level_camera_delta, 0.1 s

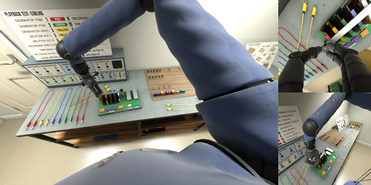R -340 575 447, 0 100 0, 81 0 -59, 12, tips 0 -19 176, 15 15 177, -15 16 177. Base. Head -7 52. Camera 714, 0 79 62, 100 0 0

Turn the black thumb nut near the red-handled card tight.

R501501501500553500488t500511496i500491497m500491496 B500500500
